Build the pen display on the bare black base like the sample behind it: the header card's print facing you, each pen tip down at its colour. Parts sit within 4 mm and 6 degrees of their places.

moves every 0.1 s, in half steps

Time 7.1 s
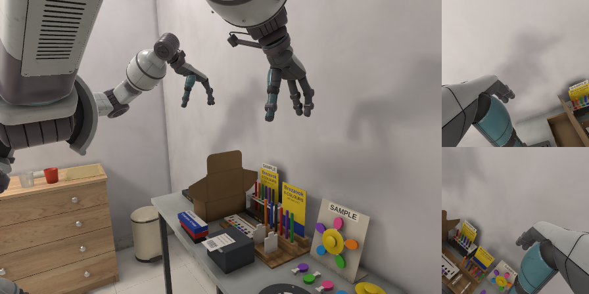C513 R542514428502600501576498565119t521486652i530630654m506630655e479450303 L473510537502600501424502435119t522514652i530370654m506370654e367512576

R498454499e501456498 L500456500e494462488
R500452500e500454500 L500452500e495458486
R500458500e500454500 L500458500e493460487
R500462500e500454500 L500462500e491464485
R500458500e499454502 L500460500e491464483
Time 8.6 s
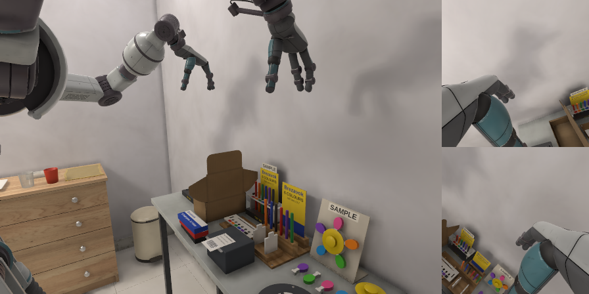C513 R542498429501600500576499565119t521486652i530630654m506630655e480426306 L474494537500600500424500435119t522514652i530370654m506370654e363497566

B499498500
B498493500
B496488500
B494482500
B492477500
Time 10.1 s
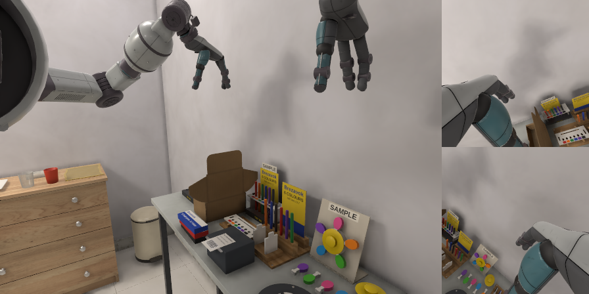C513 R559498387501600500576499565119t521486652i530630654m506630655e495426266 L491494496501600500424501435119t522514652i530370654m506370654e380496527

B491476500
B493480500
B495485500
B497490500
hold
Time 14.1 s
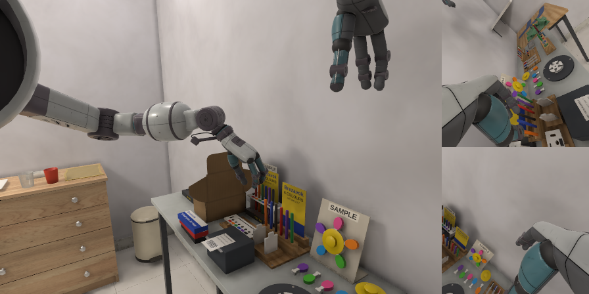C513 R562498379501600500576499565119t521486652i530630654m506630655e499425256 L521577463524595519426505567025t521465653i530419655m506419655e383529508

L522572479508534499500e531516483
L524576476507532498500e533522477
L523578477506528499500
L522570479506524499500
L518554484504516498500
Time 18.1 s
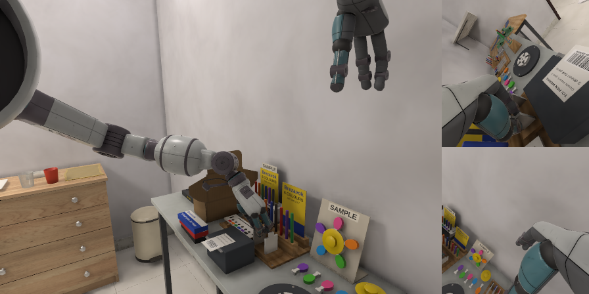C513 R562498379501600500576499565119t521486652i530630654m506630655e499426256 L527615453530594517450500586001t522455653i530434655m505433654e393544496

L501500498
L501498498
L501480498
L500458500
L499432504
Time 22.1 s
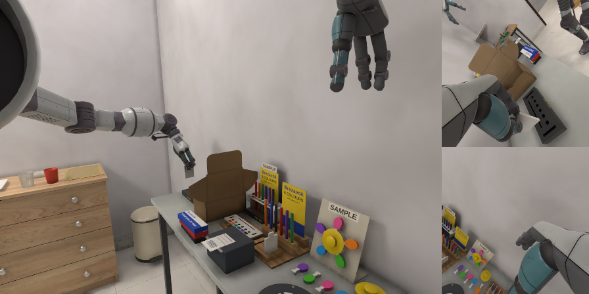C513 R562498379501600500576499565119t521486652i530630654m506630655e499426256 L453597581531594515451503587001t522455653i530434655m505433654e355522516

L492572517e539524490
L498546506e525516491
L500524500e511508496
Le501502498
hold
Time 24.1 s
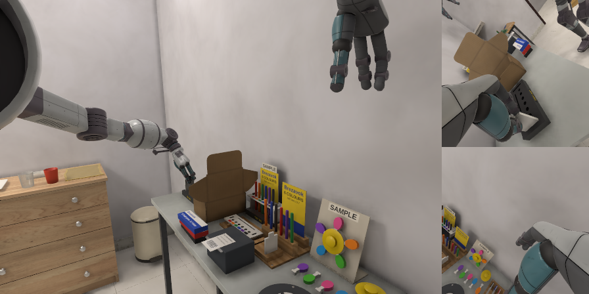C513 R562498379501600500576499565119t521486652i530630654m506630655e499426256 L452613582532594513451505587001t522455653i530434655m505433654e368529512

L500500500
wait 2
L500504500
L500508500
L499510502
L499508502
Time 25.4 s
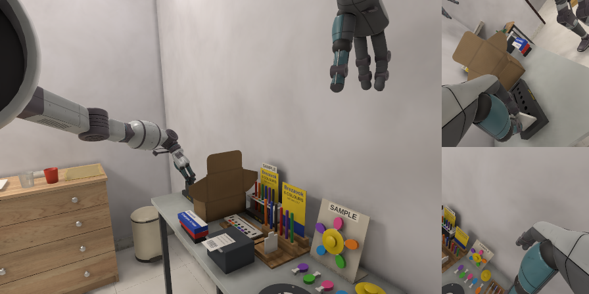C513 R562498379501600500576499565119t521486652i530630654m506630655e499426256 L452615582532594513451505587001t521455653i530433655m505433654e370530511

Li500499500m500499500
hold
Lt500500499i500499500m500498500
Lt500501500i500499500
Lt500505500i500494500m500495500
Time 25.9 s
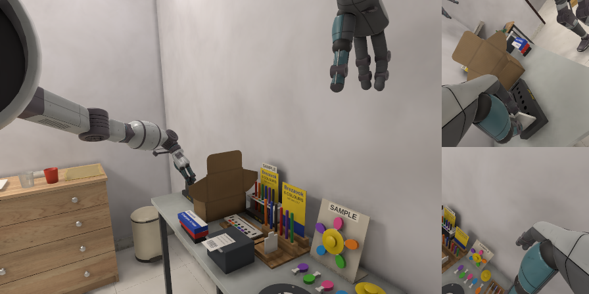C513 R562498379501600500576499565119t521486652i530630654m506630655e499426256 L452615582532594513451505587006t521457653i530431655m505430655e371530511

Lt500509500i500488499m500490500
Lt500509501i500488500m500489500
Lt500505500
Lt500501500
hold
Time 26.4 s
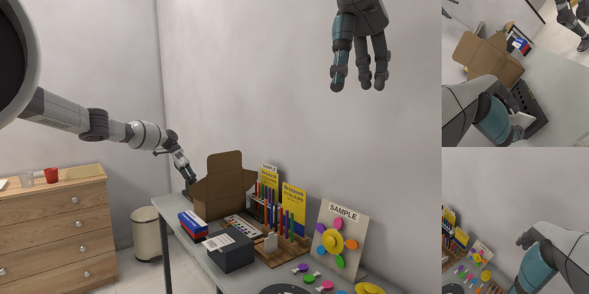C513 R562498379501600500576499565119t521486652i530630654m506630655e499426256 L452615582532594513451505587027t521466653i530419655m505419655e371530511

hold
hold
hold
L500482500
L500460500
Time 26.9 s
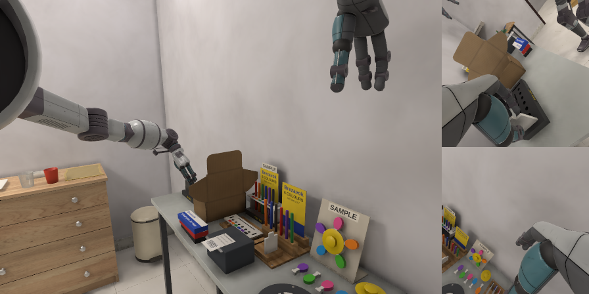C513 R562498379501600500576499565119t521486652i530630654m506630655e499426256 L452613582532594513451504587027t521466653i530418655m505419655e369530512

L497442500
L500434497e461472515
L506422489e454468517
L516412477e448470515
L522414459e446476514
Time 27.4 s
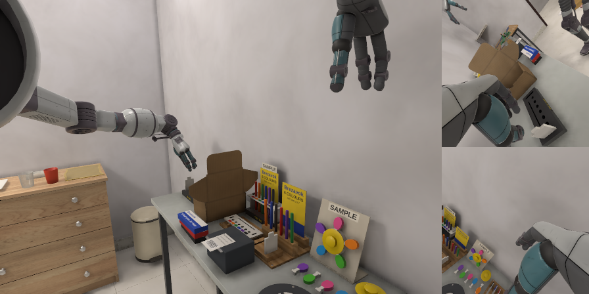C513 R562498379501600500576499565119t521486652i530630654m506630655e499425256 L454593578531594514450504587027t521466653i530418655m505419655e356523516

L529412449e451474510
L534414440e460476509
L539422434e469480507
L541430428e478482506
L544430428e485482506
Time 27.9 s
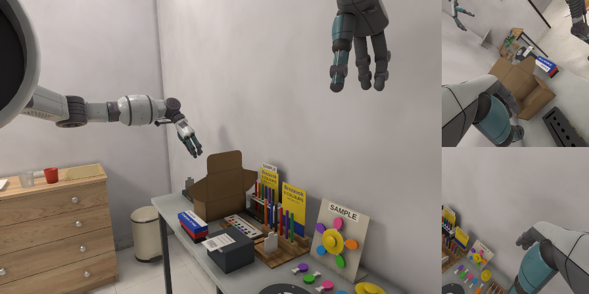C513 R562498379501600500576499565119t521486652i530630654m506630655e499426256 L464571561531594514450503587027t521466653i530418655m505419655e346517518

L546434424e492484504
L547444420e500488503
L548444418e505486504
L548448416500500500500
L549456414
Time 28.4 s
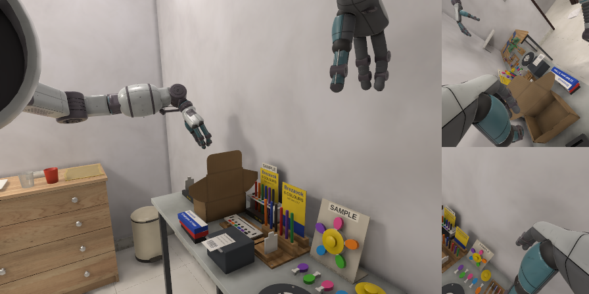C513 R562498379501600500576499565119t521486652i530630654m506630655e499426256 L477556539531594515450503587027t521466653i530418655m505419655e346512519

L553460412
L554468411e527494501
L554476408e532494502
L553484407500500500500e536498500
L554494405e541504496
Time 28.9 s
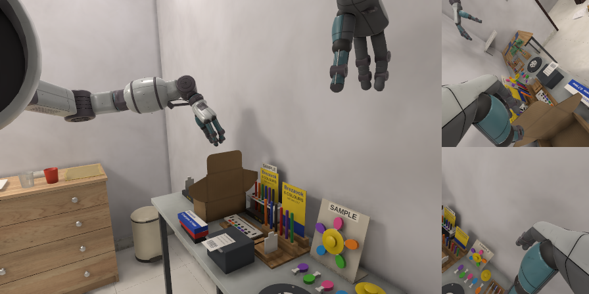C513 R562498379501600500576499565119t521486652i530630654m506630655e499426256 L491549515531594515450502587027t521466653i530418655m505419655e354511519

L555500406e545506494
L554510405
L553520407501500498500
L553524409
L553530409500500500500e555516487
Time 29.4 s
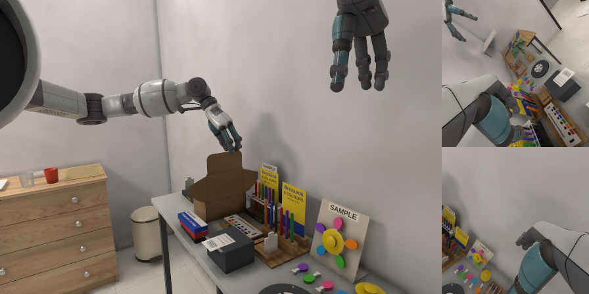C513 R562498379501600500576499565119t521486652i530630654m506630655e499425256 L506553490531594516450502586027t521466653i530418655m505419655e367515517

L552538411e557516486
L550544413e556522480
L548550416501500498500e554526476
L546554419e552528475
L544560420
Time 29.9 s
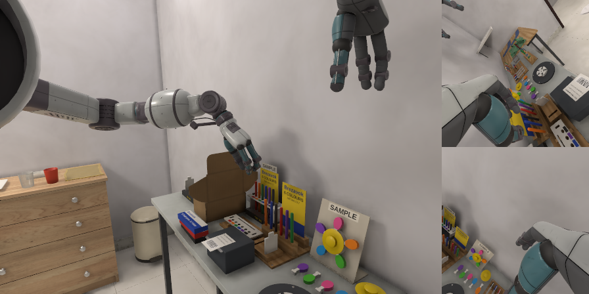C513 R562498379501600500576499565119t521486652i530630654m506630655e499425256 L519566467530594516449501586027t521466653i530418655m505419655e383520512

L542564424
L542566426
L540574430
L539578434503500500500e548536464
L534584440e542536462
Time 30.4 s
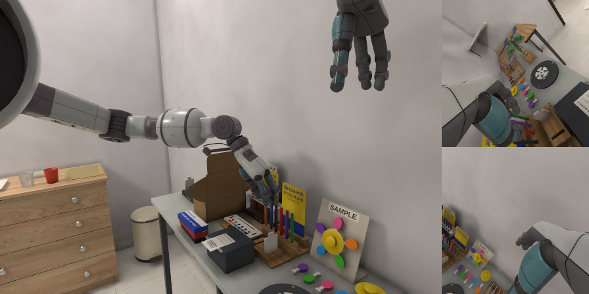C513 R562498379501600500576499565119t521486652i530630654m506630655e499425256 L530586448530594517449500586027t521466653i530418655m505419655e397531502

L531586448e535540461
L521588463
L511588476
L505576491
L501564498
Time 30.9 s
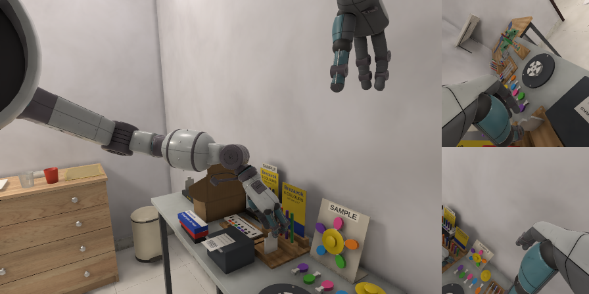C513 R562498379501600500576499565119t521486652i530630654m506630655e499426256 L535608440530594517449500586027t521466653i530418655m505419655e403541493

L499552502
L498542499
L500524500
hold
hold
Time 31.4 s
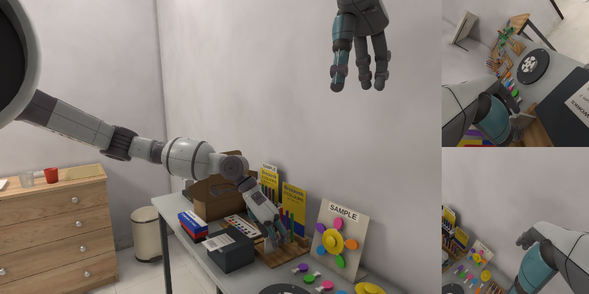C513 R562498379501600500576499565119t521486652i530630654m506630655e499426256 L535615440530594517449501586027t521466653i530418655m505419655e402546491

hold
Lt500499501i500503500m500502500
Lt500495501i500506500m500505500
Lt500495500i500506500m500505500
Lt500493500i500506500m500505500
Lt500494500i500506500m500505500
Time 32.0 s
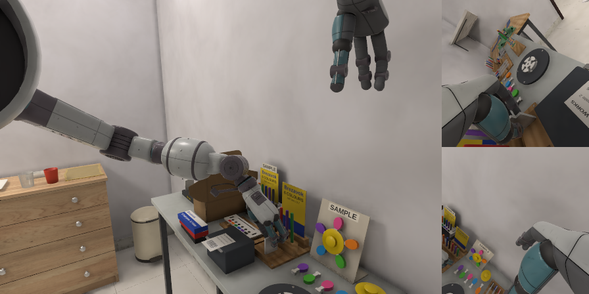C513 R562498379501600500576499565119t521486652i530630654m506630655e499426256 L535615440530594517449501586015t521460654i530425655m505424655e402546491

Lt500495500i500507500m500505500
Lt500494500i500507500m500506500
Lt500494500i500507500m500506500
Lt500499499i500503499m500506499
Lt500495498i500505498m501501499
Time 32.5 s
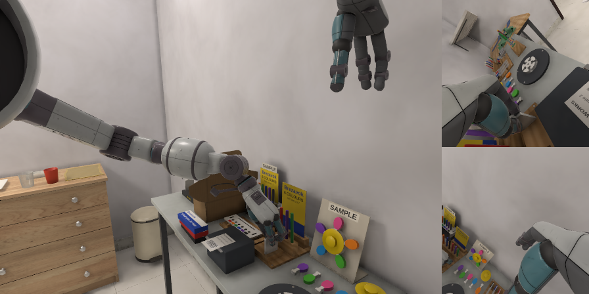C513 R562498379501600500576499565119t521486652i530630654m506630655e499426256 L535615440530594517449501586003t521456654i530433656m505432655e402545491

Lt501489496i499507497m501501498
Lt502483495i499510496m501502498
Lt502483495i499511496m500504498
hold
L501498498
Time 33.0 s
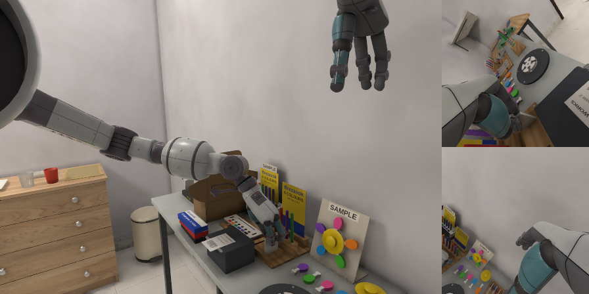C513 R562498379501600500576499565119t521486652i530630654m506630655e499426256 L535615440530594517449501586001t521453653i530433655m506431654e402546491

L502496497
L501480498
L500460500e502476514
L498434506
L493418512
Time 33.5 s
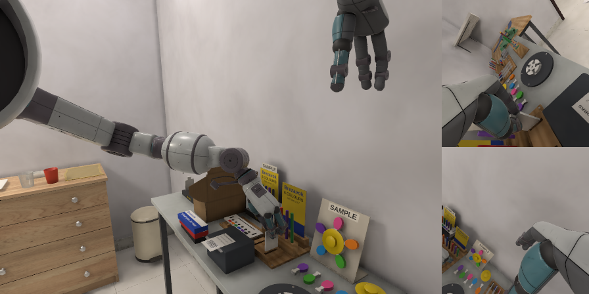C513 R562498379501600500576499565119t521486652i530630654m506630655e499425256 L535606440530594517449501586001t521453653i530433655m506431654e403541493

L483410525
L478406538
L472408549e470450542
L469412557e465450541
L466418563e459456539
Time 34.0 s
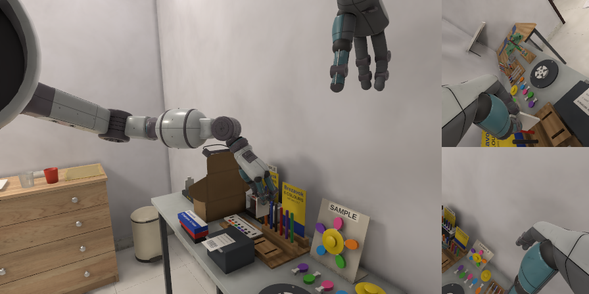C513 R562498379501600500576499565119t521486652i530630654m506630655e499426256 L528582451531594517449501586001t521453653i530433655m506431654e395529503

L464422566e456458537
L460424570
L459424572
L458430574
L458432574499500502500
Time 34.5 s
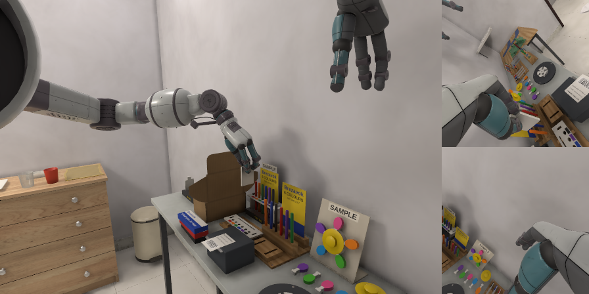C513 R562498379501600500576499565119t521486652i530630654m506630655e499426256 L517562469531594517450501586001t521453653i530433655m506431654e382519512

L458432576e452462523
L457436578e453462522
L457438581e451466520
L453446583499500502500e452474516
L452450584e451476515
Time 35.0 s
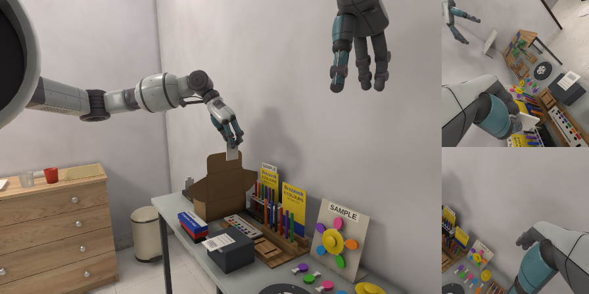C513 R562498379501600500576499565119t521486652i530630654m506630655e499426256 L505545490531594517450501586001t521453653i530433655m506431654e369511518

L451456586e452476513
L447472591500500500500e451484510
L446486595e452490506
L447508593e455498503
L448530589499502502500e459506501
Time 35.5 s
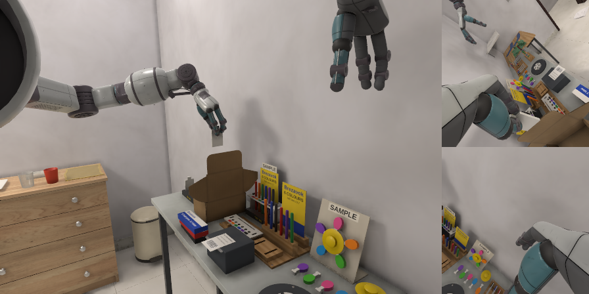C513 R562497379501600501576499565119t521486652i530630654m506630655e499425256 L491539515531594516450502587001t521453653i530433655m506431654e355507520

L453550583e464514500
L458564576500500500500e467518497
L462576569
L464580563
L465590554
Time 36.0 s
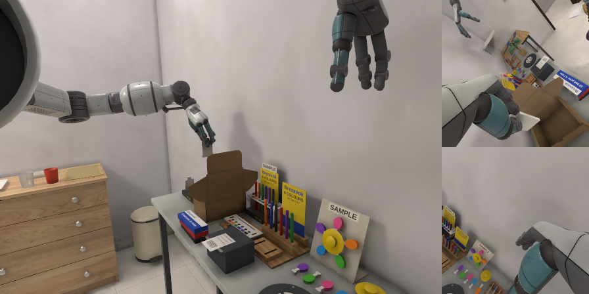C513 R562498379501600500576499565119t521486652i530630654m506630655e499425256 L480557535532594515451503587001t521453653i530433655m506431654e347513519

L470594548
L477596543e495528494
L479598537e501528493
L481602531e504534488
L483604525500500500500e510538487
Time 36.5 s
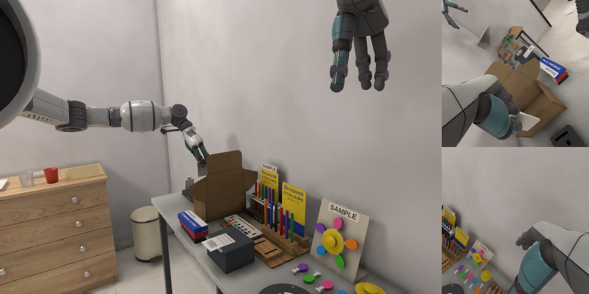C513 R562498379501600500576499565119t521486652i530630654m506630655e499425256 L473583546531594515451503587001t521453653i530433655m506431654e347522516

L488602519e513538487
L494596511e515538487
L498570506e513526490
L499546502
L498522499
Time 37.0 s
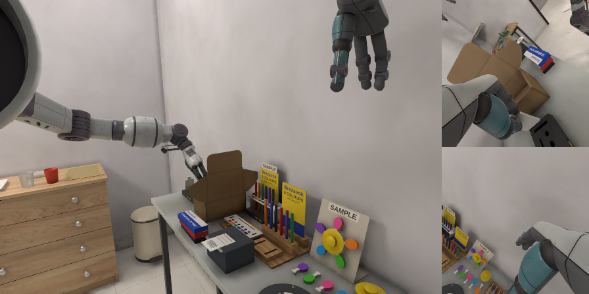C513 R562498379501600500576499565119t521486652i530630654m506630655e499425256 L472605549532594514451503587001t521453653i530433655m506431654e350530513

hold
L500500500
hold
hold
L498504503497498500500
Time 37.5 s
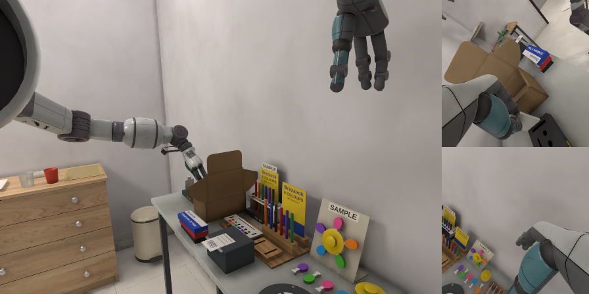C513 R562498379501600500576499565119t521486652i530630654m506630655e499425256 L472606549531594515451503587001t521453653i530433655m506431654e350531513

L496510505494494498500
L498520503
L499524502
L502516501
L502510501
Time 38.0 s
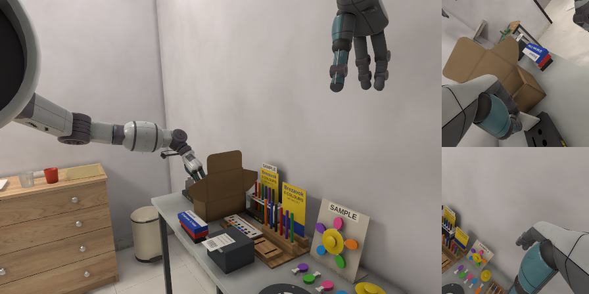C513 R562498379501600500576499565119t521486652i530630654m506630655e499425256 L471610550532594513448506586001t521453653i530433655m506431654e351533512

L500508500
L498508499t502486495i500512495m500504499
L500510500
L499512502
hold
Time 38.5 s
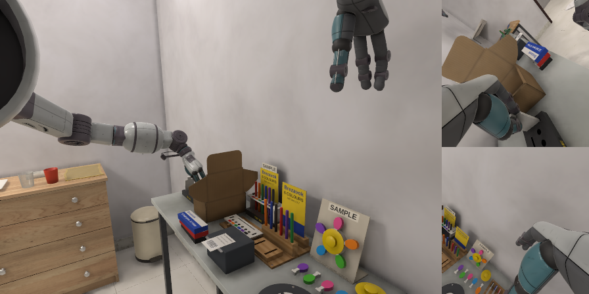C513 R562498379501600500576499565119t521486652i530630654m506630655e499425256 L471611549532594513448506585001t521454653i530433655m505431654e352534511

hold
hold
hold
L502498501
L500488500
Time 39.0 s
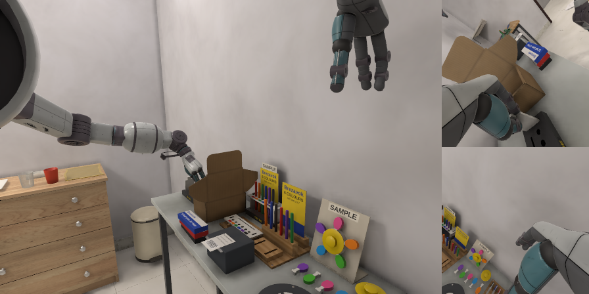C513 R562498379501600500576499565119t521486652i530630654m506630655e499426256 L471611549532594513448505586001t521454653i531433655m505431655e351534511

L500486500
hold
hold
hold
L503502500498496499500
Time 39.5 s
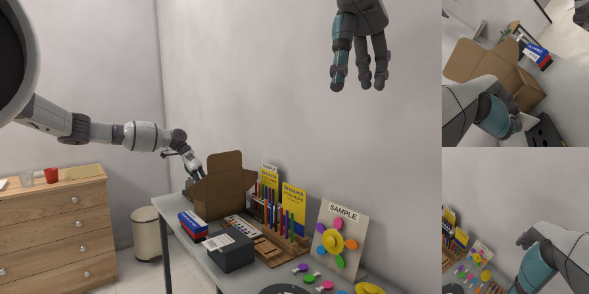C513 R562498379501600500576499565119t521486652i530630654m506630655e499425256 L471609549532594513448506585001t521454653i531433655m505431655e351533512

L504506501496492499500
L503508500
L500510500
L500510500
L500510500
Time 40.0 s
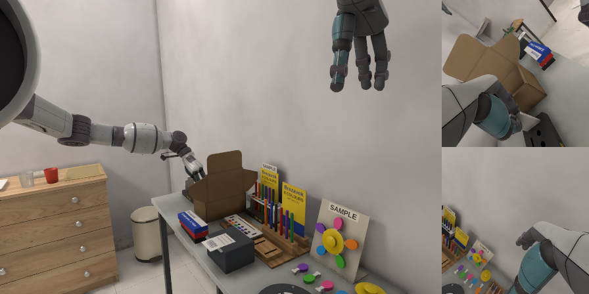C513 R562498379501600500576499565119t521486652i530630654m506630655e499425256 L472612549532594512445507584001t521453653i531433655m505431655e351535511

L500508500
L499508502t502486496i499511496m501505497
hold
L500502500
hold
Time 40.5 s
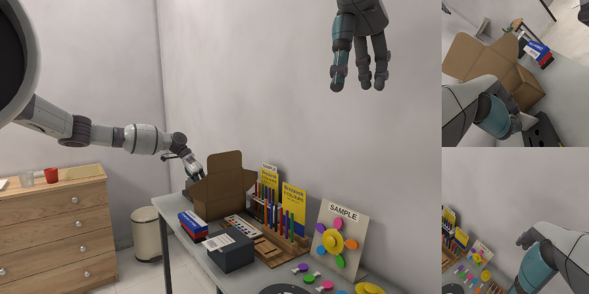C513 R562498379501600500576499565119t521486652i530630654m506630655e499425256 L471613549532594513445507583001t521453653i530433655m506431655e351535511

hold
L500504500
L500508500
L500510500
L500510500
